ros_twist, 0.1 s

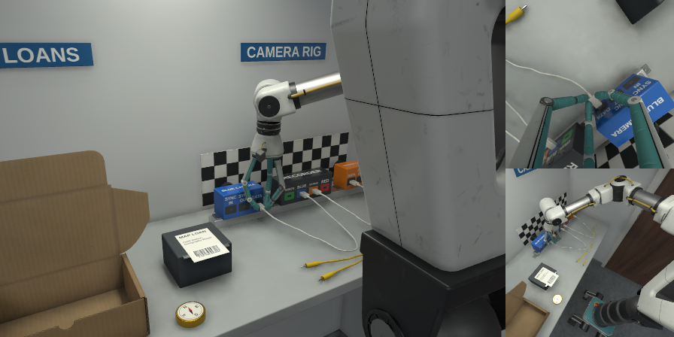R 630 -147 60, 6 0 -100, 93 35 6, 11, tips 0 -10 200, 17 8 200, -7 2 200. Base. Camera -178 280 481, 85 -41 -33, -43 -90 1

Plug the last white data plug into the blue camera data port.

twist: {linear: {x: 0.007, y: -0.002, z: -0.003}, angular: {x: 0.02, y: -0.46, z: 0.00}}
gripper: {position: 0.000}
thumb: {thumb_x: 0.000, thumb_y: 0.000, thumb_z: 0.000}
index: {index_x: 0.000, index_y: 0.000, index_z: 0.000}
middle: {middle_x: 0.000, middle_y: 0.000, middle_z: 0.000}
cmd_vel: {linear: {x: 0.000, y: 0.000}, angular: {z: 0.00}}
